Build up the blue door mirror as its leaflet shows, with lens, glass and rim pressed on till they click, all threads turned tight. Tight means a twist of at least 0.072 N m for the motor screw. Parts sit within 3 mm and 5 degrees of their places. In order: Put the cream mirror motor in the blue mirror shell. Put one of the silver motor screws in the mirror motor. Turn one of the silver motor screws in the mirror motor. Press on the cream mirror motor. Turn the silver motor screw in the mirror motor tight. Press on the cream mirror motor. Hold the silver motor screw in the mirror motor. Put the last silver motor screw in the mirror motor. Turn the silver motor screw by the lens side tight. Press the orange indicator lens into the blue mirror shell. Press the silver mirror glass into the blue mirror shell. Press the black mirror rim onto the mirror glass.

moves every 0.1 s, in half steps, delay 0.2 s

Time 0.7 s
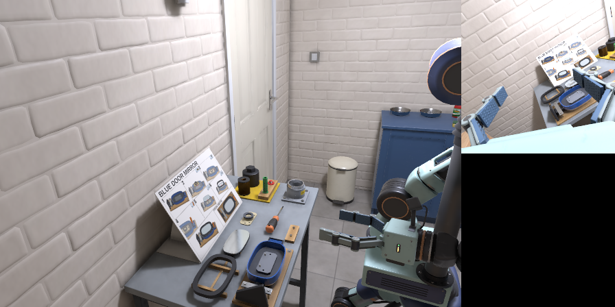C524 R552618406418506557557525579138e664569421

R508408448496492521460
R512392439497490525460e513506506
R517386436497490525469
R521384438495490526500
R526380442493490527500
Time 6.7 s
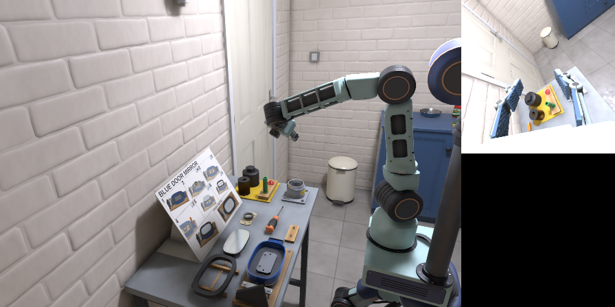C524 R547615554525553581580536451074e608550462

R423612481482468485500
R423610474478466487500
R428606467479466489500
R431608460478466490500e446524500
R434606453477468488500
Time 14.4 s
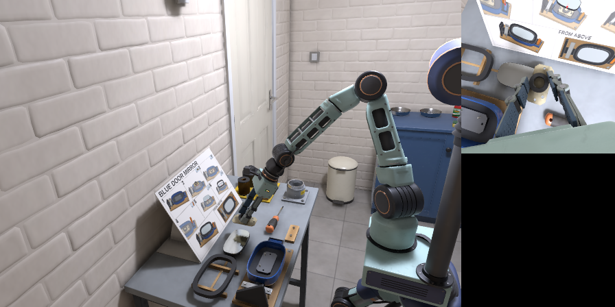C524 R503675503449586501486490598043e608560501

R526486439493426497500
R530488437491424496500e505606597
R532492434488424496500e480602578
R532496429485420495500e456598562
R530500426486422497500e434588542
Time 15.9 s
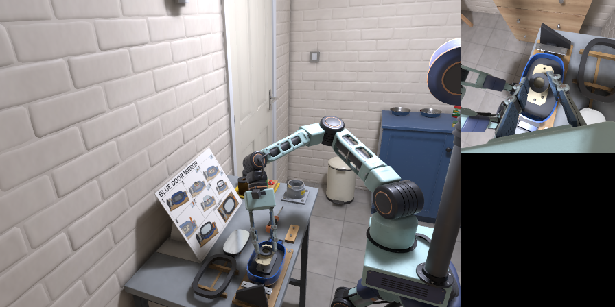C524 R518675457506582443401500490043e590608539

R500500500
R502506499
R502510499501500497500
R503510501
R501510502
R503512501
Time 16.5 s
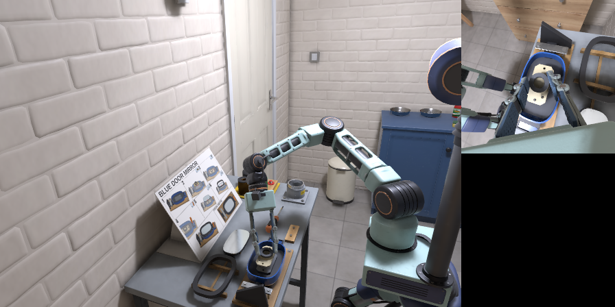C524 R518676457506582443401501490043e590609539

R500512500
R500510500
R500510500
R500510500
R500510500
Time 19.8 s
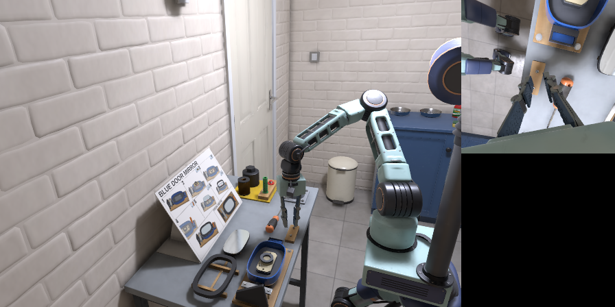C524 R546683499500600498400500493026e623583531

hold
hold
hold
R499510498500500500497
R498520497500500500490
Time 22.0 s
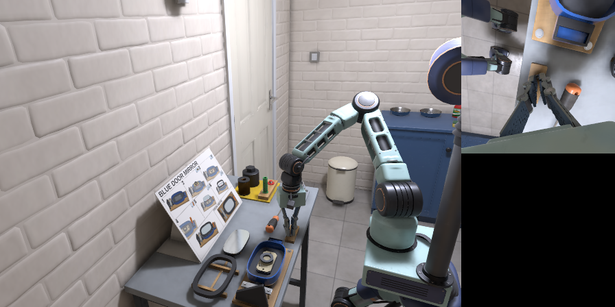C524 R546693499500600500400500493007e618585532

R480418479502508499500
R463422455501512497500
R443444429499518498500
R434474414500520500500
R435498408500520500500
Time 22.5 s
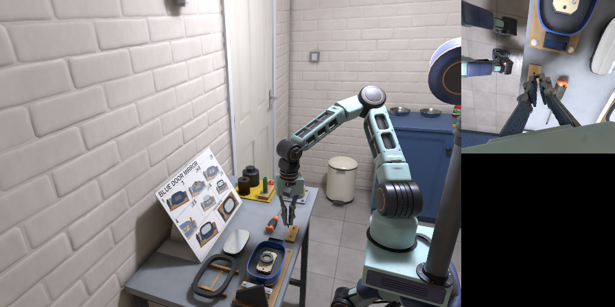C524 R541676494500600500400500498007e618578526

R444514415498516501500
R455524427498512501500
R469526449
R482528471499502503500
R492522486499502503500
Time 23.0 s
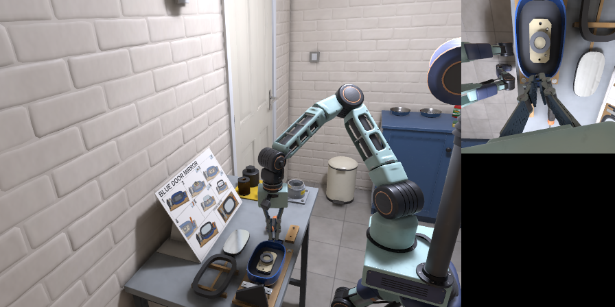C524 R525675471501600500401501514007e593574516

hold
hold
hold
R500502500
R499506498
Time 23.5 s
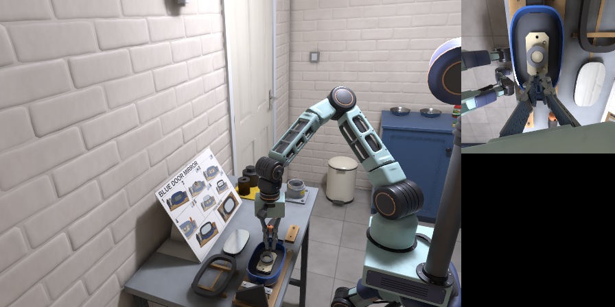C524 R522680467500600500401500516007e588575514

R499510498500504500500
R500510500500516500500
R502508499500526500500
R502508499500532500500
R502506499500532500500
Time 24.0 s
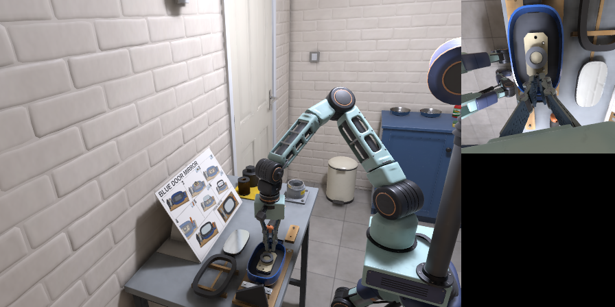C524 R522681467500600500402500521007e587575513

R503504501500528500500
R502502499500522500500
R500502500500520500500
R500502500500522500500
R502502499500530500500
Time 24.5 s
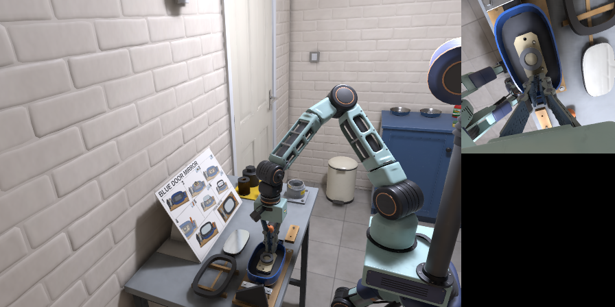C524 R523683466500600500412500547007e587572510

R502504499500532500500
R502504499500524500500
R500502500500516500500
R500502500
hold
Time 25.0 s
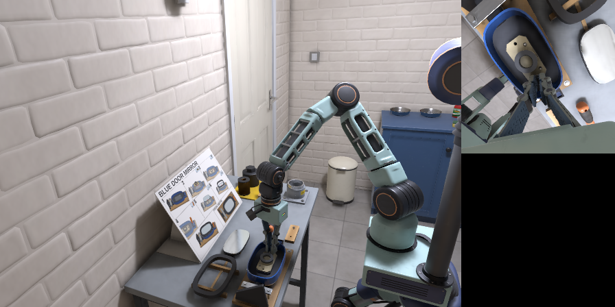C524 R523684466500600500426500567007e587570507

hold
R503502498500546500500
R505502497500592500500
R506502494502608499500
R504502495502594499510
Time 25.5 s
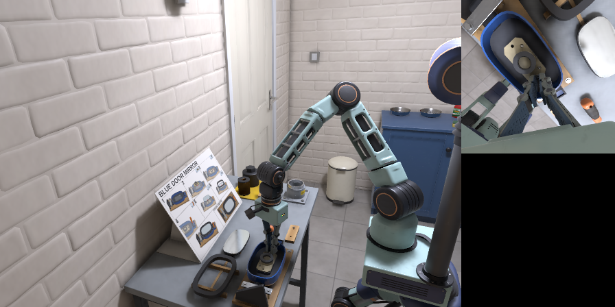C524 R523684466500600500439500579007e588568504

R503502501502516499506
R501502506500434500500
R498502508499396498500
R495500508500388500500
R494500506500390500500
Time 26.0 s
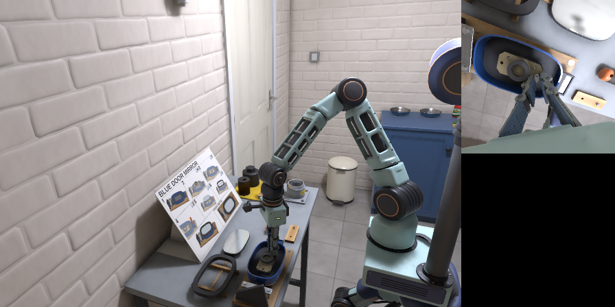C524 R524684466500600500470500595013e589564499

R493500504500406500494
R497500499500484500500
R504500495500570500500
R506500494500608500500
R505500492500616500497
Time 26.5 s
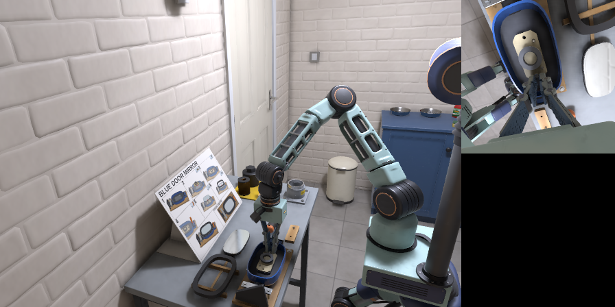C524 R523684467500600500413500549008e587572510

R502500492502616499500
R500500493502600499505
R499500498500520500500
R499500505500436500500e500520538
R498500508500398500500
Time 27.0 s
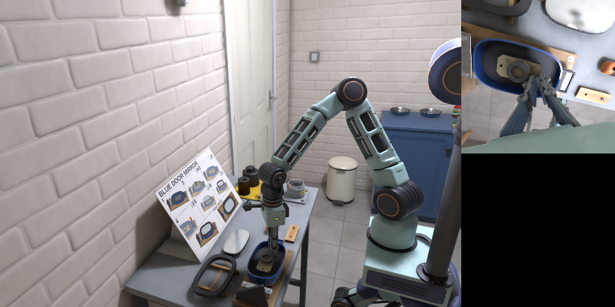C524 R524684465500600500496500600010e589562495

R495500508500392500500
R494502506498390501500
R494502506498392501500
R493500504500390500500
R491500501500406500494
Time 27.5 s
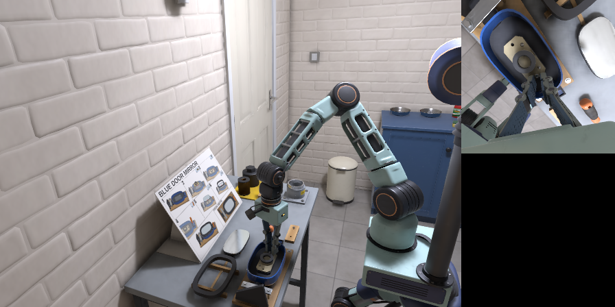C524 R523684467500600500423500564013e587571508

R497500499500482500500
R506500499500564500500
R508498498500602500500
R507498496500610500500
R506498494502608499497
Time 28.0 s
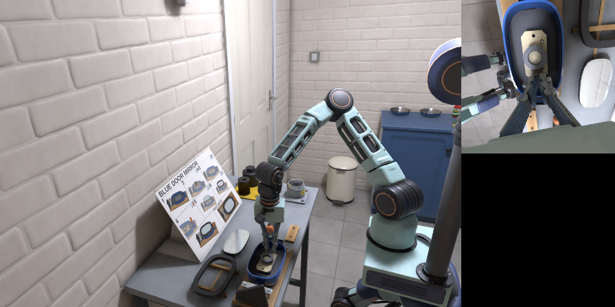C524 R523684467500600500405500533008e586575513

R505498492502608499500
R503498493502608499500
R501498495500592500505
R500498500500516500500
R499498505500434500500
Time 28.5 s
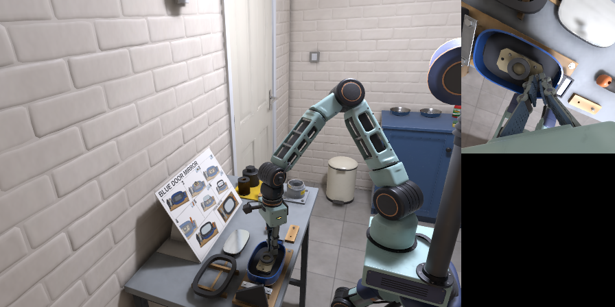C524 R524684465500600500479500598008e588564498

R498500508500398500500
R497502507501392502500
R494500506501392502500
R493500504500392500500
R493500504499394498500
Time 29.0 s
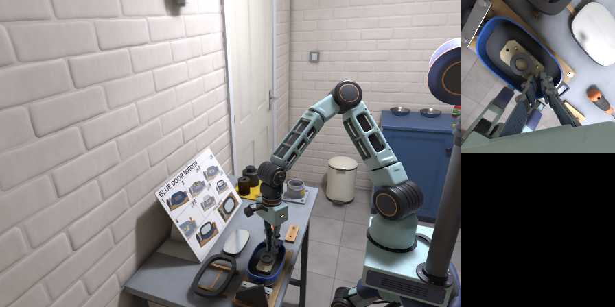C524 R524684466500600500445500584013e588568505

R492500502500408500494
R498500501500484500500
R505502497500566500500
R508500498500602500500
R507500496500608500500
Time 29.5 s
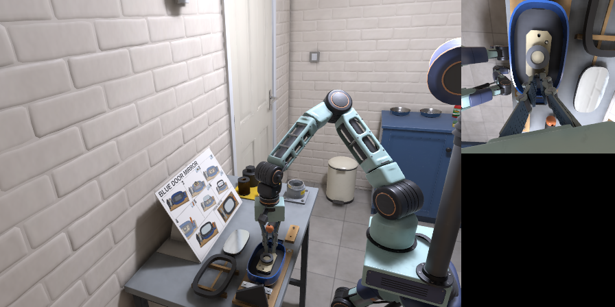C524 R522684467500600500401500516008e586577515

R506500494502608499497
R505500492502610499500
R502500492502608499500
R500500493500594500505
R500500500500514500500
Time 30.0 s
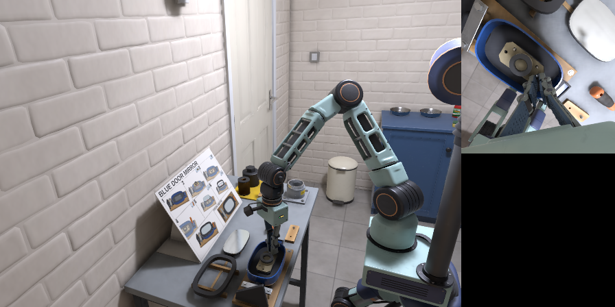C524 R524684466500600500460500592007e588566501

R499502505500434500500
R496502509500398500500
R495500508500390500500
R494498506500392500500
R493500504500392500500
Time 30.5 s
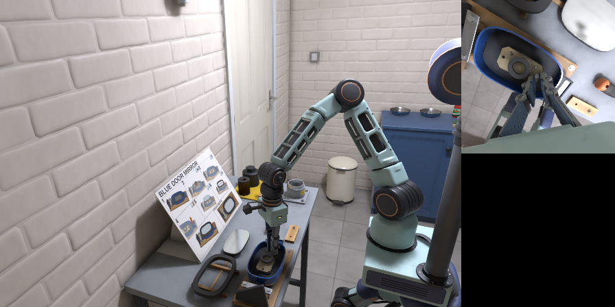C524 R524684466500600500454500589013e588567502

R493500504498392501500
R492500502498408501494
R498500501500484500500
R505500497502566499500
R507500496502602499500
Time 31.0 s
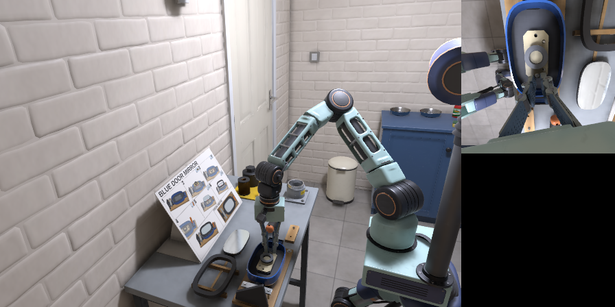C524 R522684467500600500402500518013e586578516

R509500495500608500500
R506500494500610500500
R505500492502608499500
R502500492502608499500
R500500493502592499505
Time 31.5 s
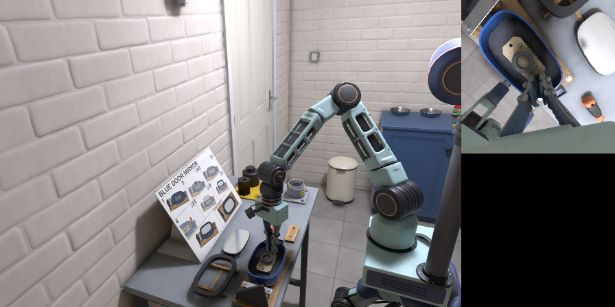C524 R524684467500600500434500575007e588568505

R499500498501516502500e501498497
R499500505501436502500
R499502510500398500500
R495500508500390500500
R492500507500392500500
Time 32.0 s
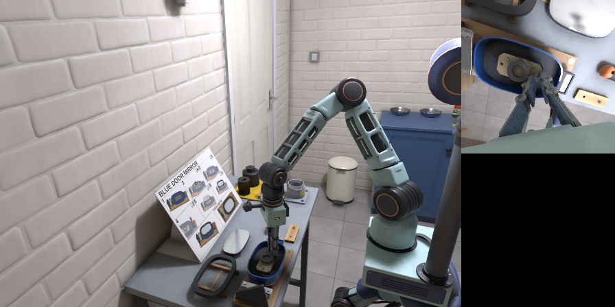C524 R524684465500600500474500597013e589565500

R493500504500392500500
R492500502500392500500
R492500502500406500494
R498500501500482500500
R506500499500566500500
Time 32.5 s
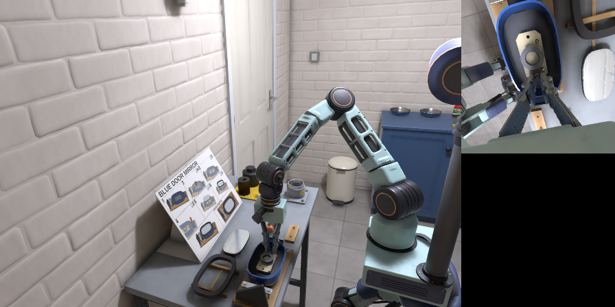C524 R523684467500600500404500527013e586576514

R508500498500604500500
R509500495500610500500
R506500494502608499497
R505500492502608499500
R503500493500608500500
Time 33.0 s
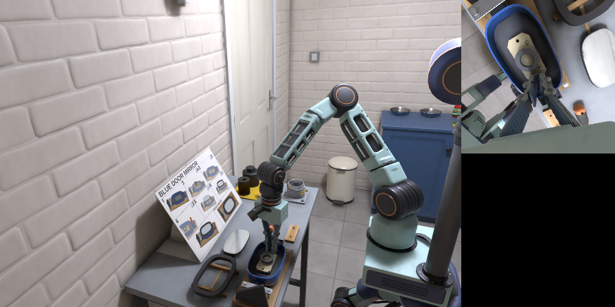C524 R524684467500600500427500568008e588570508

R500500493500600500500
R500500496500562500500
hold
R498500501500502500500
hold
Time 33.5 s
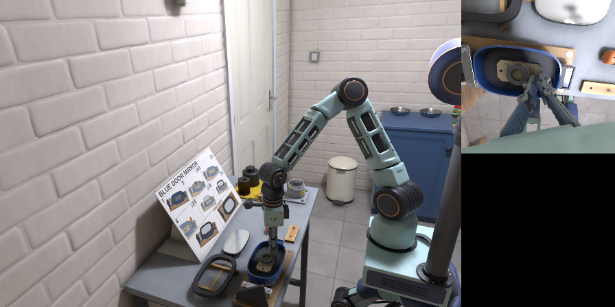C524 R524684465500600500503500600007e589562495

R499500503500492500506
R500500504500454500500
R500500507500414500500
R498500508500396500500
R495500508500394500500
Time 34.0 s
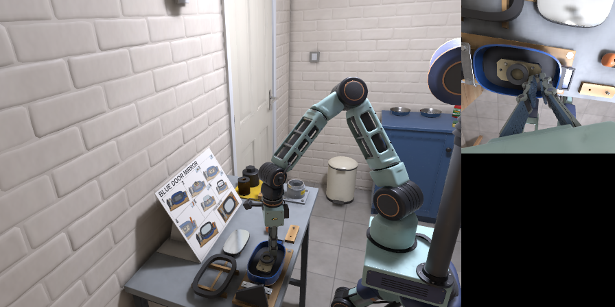C524 R524684465500600500492500600014e589563497

R494500506500394500500
R493500504500394500500
R492500502500392500500
R492500502498408501494
R498500501500484500500
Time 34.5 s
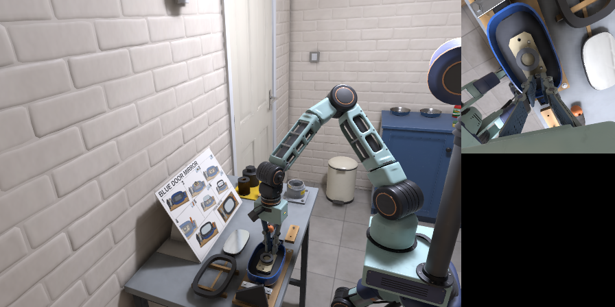C524 R523684467500600500417500556013e587574512

R506500499500564500500
R507500496502600499500
R507500496500606500500
R506500494500608500497
R505500492502606499500
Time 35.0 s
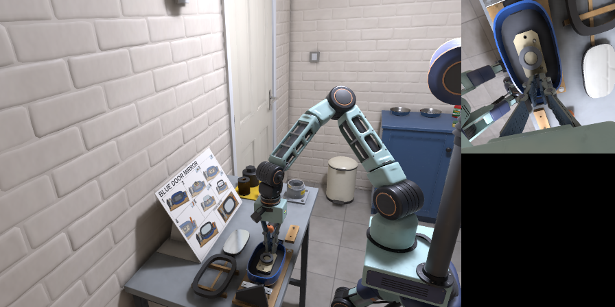C524 R523684467500600500410500543008e587573511

R502500492502606499500
R500500493500590500505
R500500500500516500500
R499500505500436500500
R496502509500400500500
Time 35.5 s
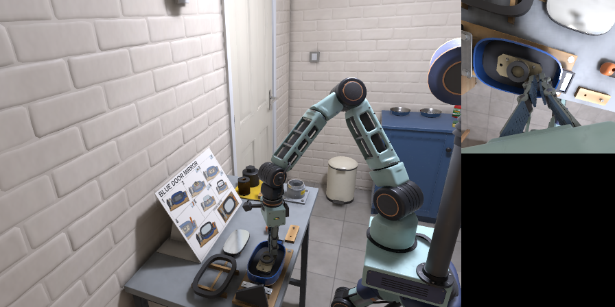C524 R524684465500600500494500600008e589563497

R495500508500394500500
R494500506500394500500
R494500506498394501500
R493500504498394501500
R492500502500410500494
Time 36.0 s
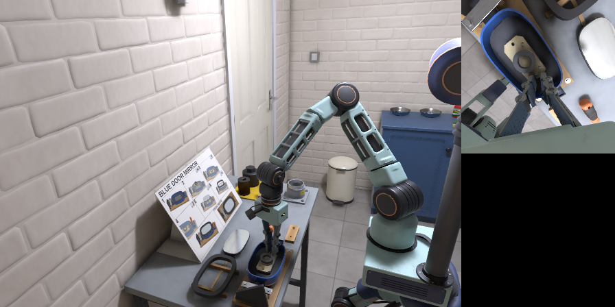C524 R524684467500600500429500571013e587571509

R497500499500484500500
R505500497500564500500
R507500496503600501500
R507500496502608499500
R506500494500608500497
